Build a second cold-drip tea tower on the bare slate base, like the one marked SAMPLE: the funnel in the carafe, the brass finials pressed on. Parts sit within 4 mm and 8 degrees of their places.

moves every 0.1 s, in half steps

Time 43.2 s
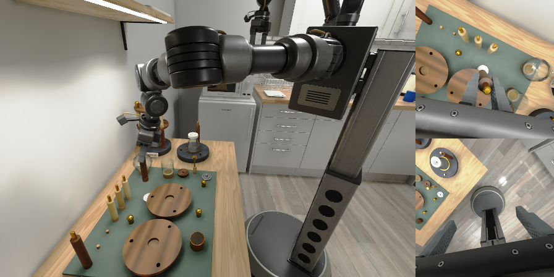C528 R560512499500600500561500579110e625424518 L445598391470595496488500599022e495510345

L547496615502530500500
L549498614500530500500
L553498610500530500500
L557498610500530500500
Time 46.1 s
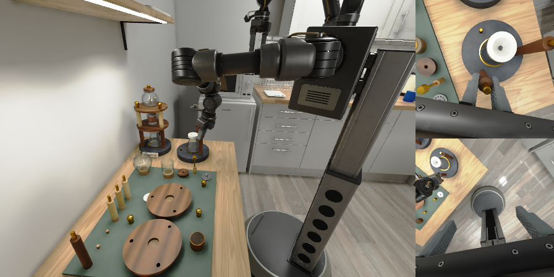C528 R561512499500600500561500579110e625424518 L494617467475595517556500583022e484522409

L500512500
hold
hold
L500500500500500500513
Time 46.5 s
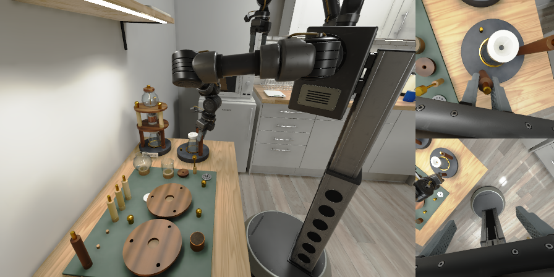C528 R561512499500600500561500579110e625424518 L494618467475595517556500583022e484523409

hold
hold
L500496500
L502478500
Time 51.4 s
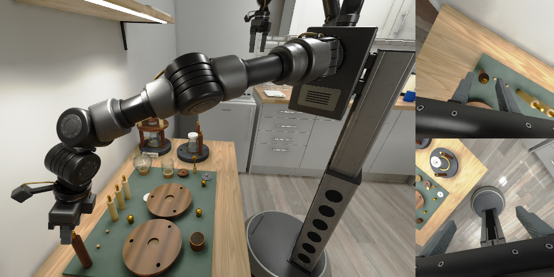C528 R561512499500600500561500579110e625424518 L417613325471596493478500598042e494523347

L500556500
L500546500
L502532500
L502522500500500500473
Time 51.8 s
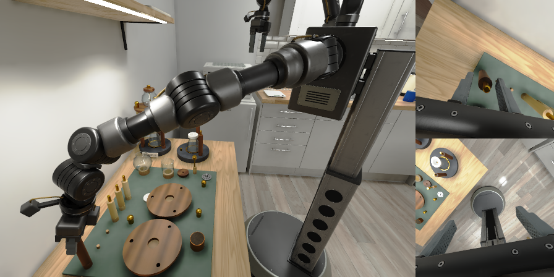C528 R560512499500600500561500579110e625424518 L417623325471596493478500598042e493532352

L500512500
L500506500
hold
hold
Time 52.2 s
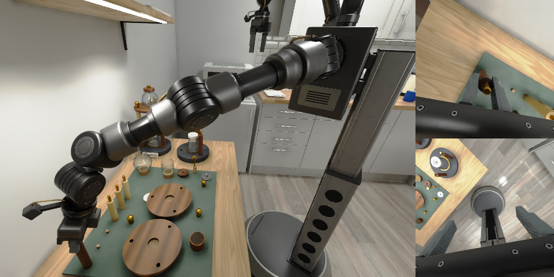C528 R561512499500600500561500579110e625424518 L417624325471596493478500598022e493534353

hold
L500498500
L500478500500500500490
L500452502
L501418512
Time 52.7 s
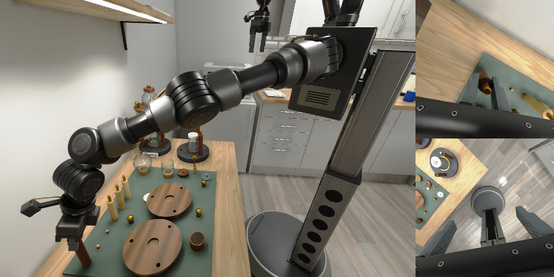C528 R560512499500600500561500579110e625424518 L417621325471596493478501598022e493530351

L504398528
L508394554502504500500
L508404576500506500500
L507420592500508500500
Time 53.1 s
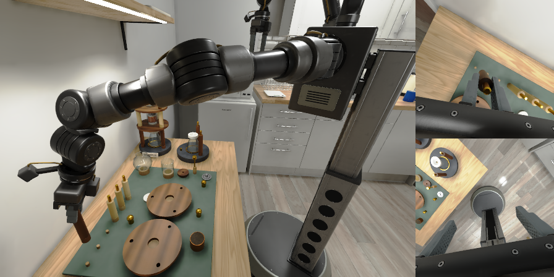C528 R561512499500600500561500579110e625424518 L418602334470595494480500598022e496514341

L504432604500508498500e500456500
L505446612500508498500
L505454616500508498500
L508462620500508500500
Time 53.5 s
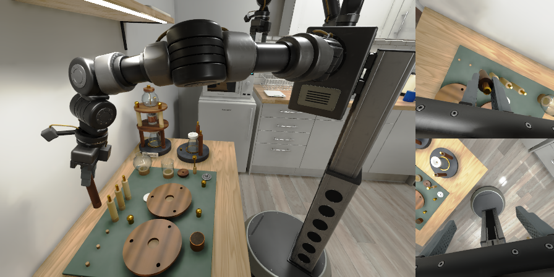C528 R560512499500600500561500579110e625424518 L419591354471595495485501599022e496507343

L509468620502508500500
L512478621502508500500
L514484621500508500500
L518492623500508500500
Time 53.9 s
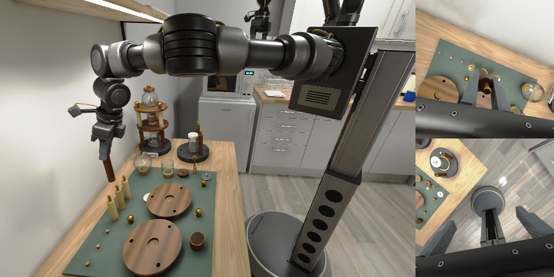C528 R561512499500600500561500579110e625424518 L421586377470595497491500600022e492505350

L522496623500506500500e476488556
L528502620500506498500e477486562
L531506618500508498500
L537512617500508500500
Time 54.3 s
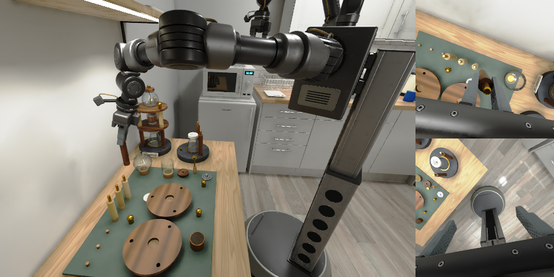C528 R560512499500600500561500579110e625424518 L425586400471596498495501600022e487503361

L539516617502508500500
L545520613502508500500
L549524612500508500500
L553526608500508500500
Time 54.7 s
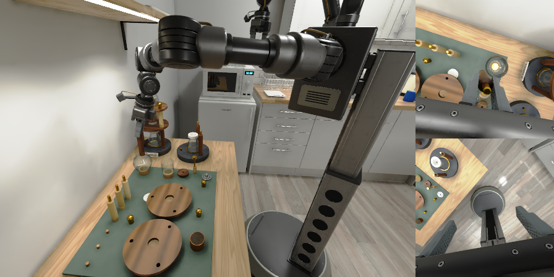C528 R560512499500600500561500579110e625424517 L433590422470595500500500600022e484504373

L555528608500508500500
L558530604502508500500e492510573
L560534602500508500500
L564536599500508500500
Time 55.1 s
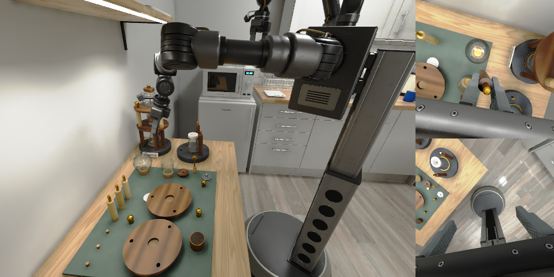C528 R560512499500600500561500579110e625424518 L444596442470595501505500600022e482506388

L564538599500508500500
L564538597500508500500
L562540597500508500500
L562542595
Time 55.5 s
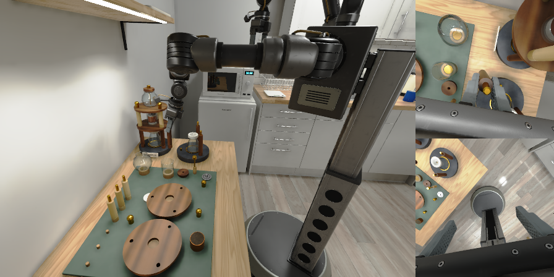C528 R560512499500600500561500579110e625424518 L456603461470595503511501599022e483512405

L557540592502504500500e519526589
L544534575
L530524554
L514512527
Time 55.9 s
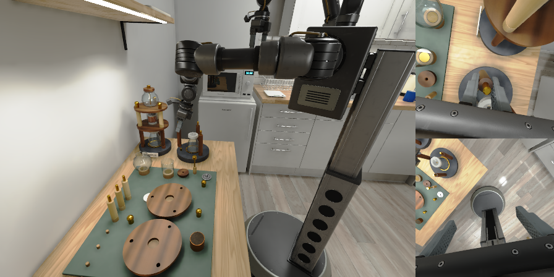C528 R561512499500600500561500579110e625424518 L465610476471595504512500599022e486516419

L505504510500502500500
hold
hold
hold
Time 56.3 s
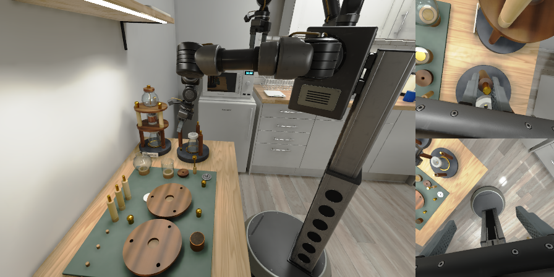C528 R560512499500600500561500579110e625424518 L465611477471596504513500599022e487517421

L500508500
L500516500
L502522498
L502518498
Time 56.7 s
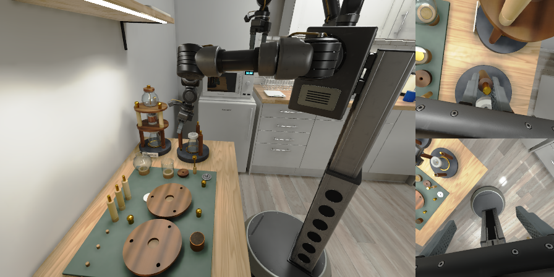C528 R561512499500600500561500579110e625424518 L465613477471596504513500599022e487519421

L500516498
L500516500
L500520500
L500520500
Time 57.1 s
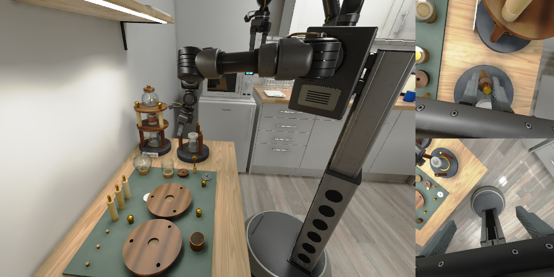C528 R561512499500600500561500579110e625424518 L465616477471596504513500599022e487521421

L500514500
hold
hold
L500500498500498500513
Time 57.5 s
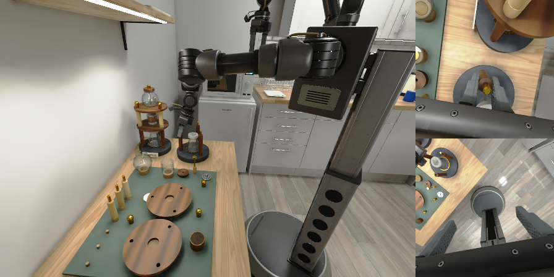C528 R561512499500600500561500579110e625424518 L466618477470595504513500599022e488522421

hold
hold
L500494500
L500474502
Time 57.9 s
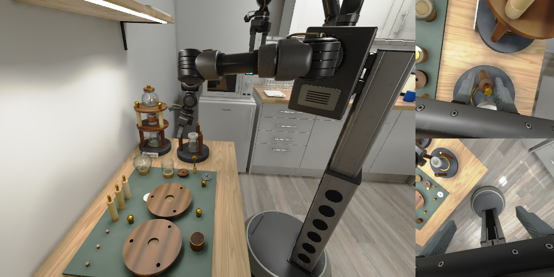C528 R560512499500600500561500579110e625424518 L465618477471596504512500599035e488522421

L500450502
L500424502
L500408496500502500540
L493408485500502500540
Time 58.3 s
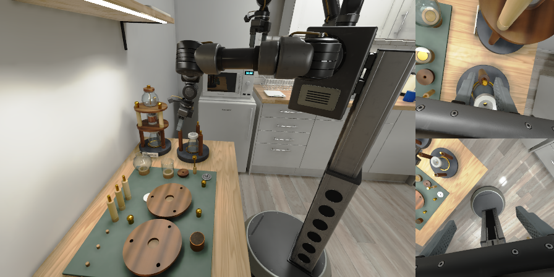C528 R560512499500600500561500579110e625424518 L465605477470595504513500599035e486514419

L485422467500504498540
L475440438498508494540e485454433
L467458414497514492530e483464409
L467482392497516490500e485476389
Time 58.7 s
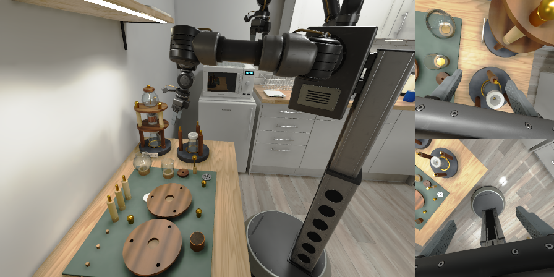C528 R561512499500600500561500579110e625424518 L461593467473596505518500598088e483505407

L473504386497516488500
L481524383497518486500
L487534387497518488500
L495548390497518488500
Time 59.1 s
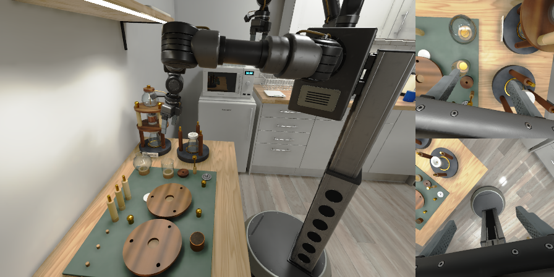C528 R560512499500600500561500579110e626424517 L457596445481598506529500596089e482506386

L499554390495518490500
L501558390495518490500
L504558393495518490500
L506560393495516490500
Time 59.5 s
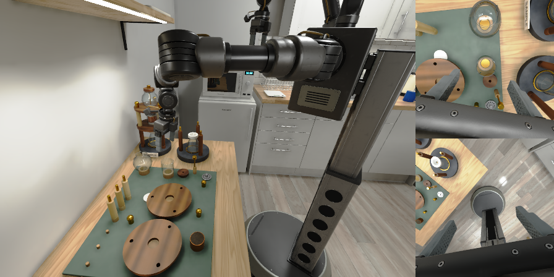C528 R560512499500600500561500579110e626424517 L457606424489599505541500591089e485511370

L506558393495516490500
L505556391495516490500e519516440
L503554389495518490500e520510446
L503550389495518490500e520512450
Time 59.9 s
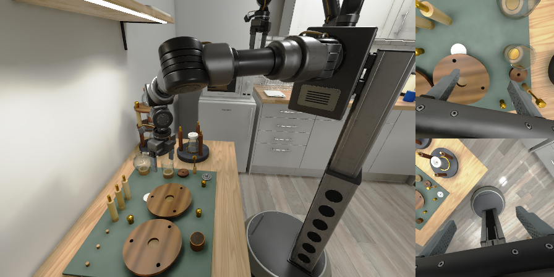C528 R560512499500600500561500579110e625424518 L458617403496600503551500586089e488515358

L503548389495516492500
L503548391496516494500
L504548395498514498500
L503542415
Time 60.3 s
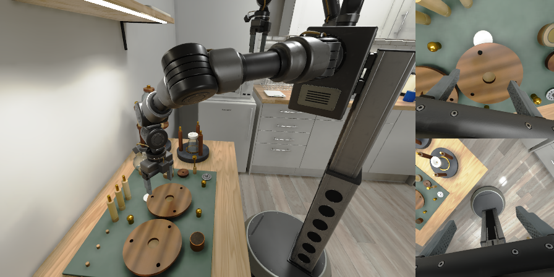C528 R560512499500600500561500579110e625424518 L459627383500600500560500580089e492518349

L501530442500504500500
L500516470
hold
hold
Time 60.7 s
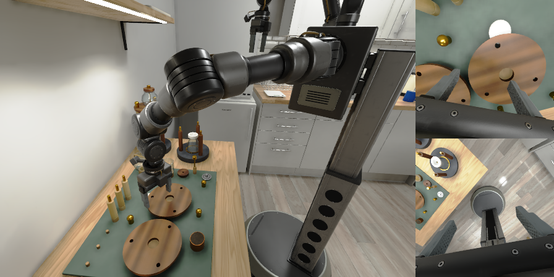C528 R560512499500600500561500579110e625424518 L459631374500600500561500579089e494520346

hold
hold
hold
L500520500
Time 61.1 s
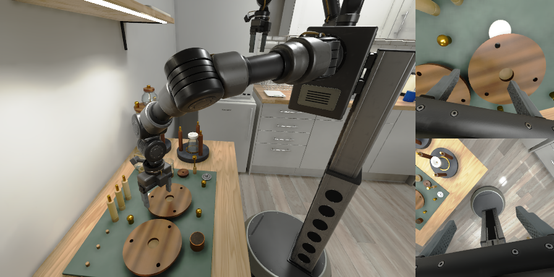C528 R561512499500600500561500579110e625424518 L459631375500600500561500579089e494520346

L500540502
L502552500
L500548500
L500538500
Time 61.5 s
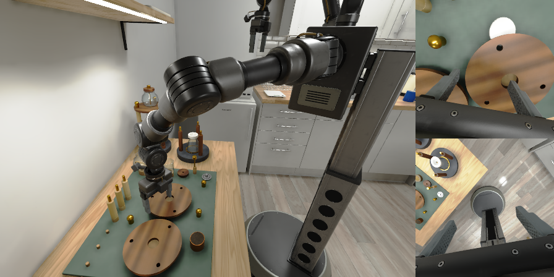C528 R560512499500600500561500579110e625424518 L459639375500600500561500579089e493524350

L500528500500500502477
L502516500
hold
hold
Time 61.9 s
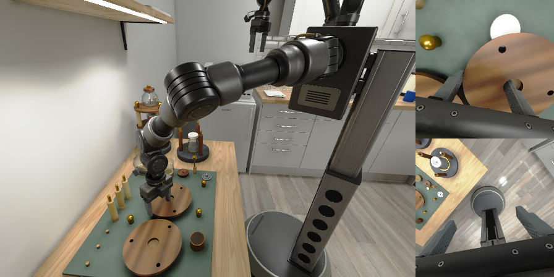C528 R561512499500600500561500579110e625424518 L459643375500600500561500579073e493527351

hold
hold
L500496500
L500476502500500500490
L501452508500498500500
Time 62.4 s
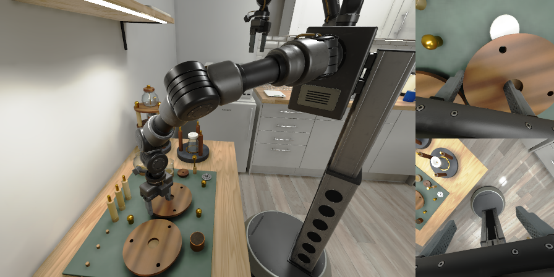C528 R560512499500600500561500579110e625424518 L459641375499600500561500579073e493526350

L504422526500496500500
L510406545500494498500e499452488
L512402569500494498500e494452502
L513410583500492498500e486458521
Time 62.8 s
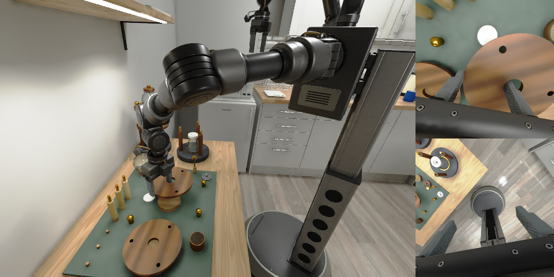C528 R561512499500600500561500579110e625424518 L461624384500600500558500581072e493518348

L510422598500492500500
L508430606500492500500
L509440610500492498500
L507442612500492498500
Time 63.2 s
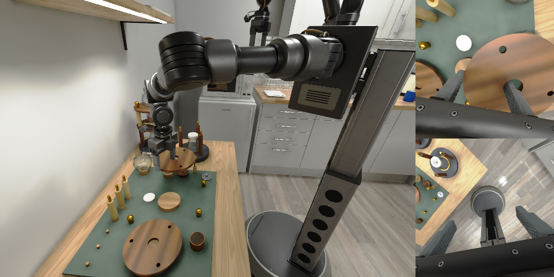C528 R560512499500600500561500579110e625423518 L462611404500600500553500585072e489512356

L507448614500490500500
L509452614500490500500
L513458615500492500500
L515464617502492500500e483480594
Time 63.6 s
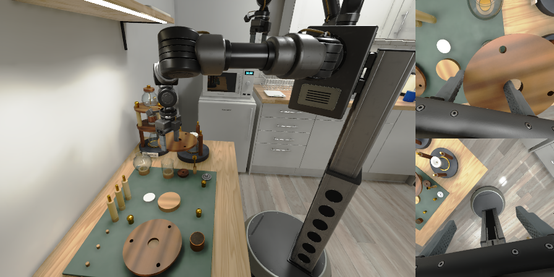C528 R560512499500600500561500579110e625423518 L464603425500600499548501588072e484509372

L521472619502492500500
L527478618502492500500
L535486618500492498500
L539496617500492500500e503490610
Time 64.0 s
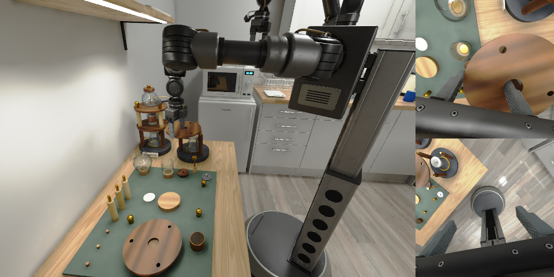C528 R560512499500600500561500579110e625423518 L469599448500600499543500590072e482507391

L545506611500492500500e509488610
L546512603502494500500
L541514581502496500500
L531514558
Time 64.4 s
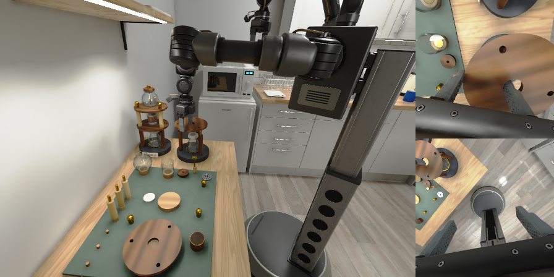C528 R561512499500600500561500579110e625424518 L477602466500600500540500592072e484507410

L516508529
L507504509
hold
hold
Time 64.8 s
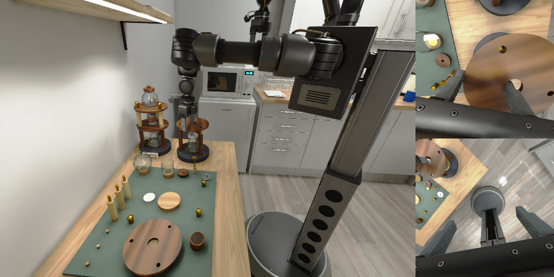C528 R560512499500600500561500579110e625424518 L478603468500600500540500592072e485508414

L500498500
L500502500500498500500
L502508500
L502512498
L502514498
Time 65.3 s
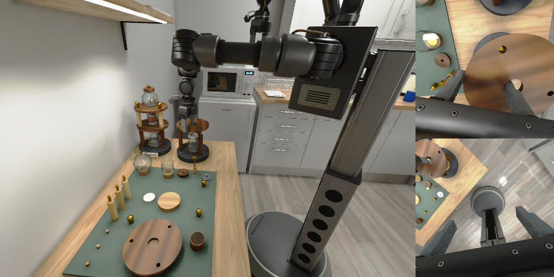C528 R560512499500600500561500579110e625424518 L479604468500600500539500592072e485509414

L500518500
L502524500
L502528500
L500526500
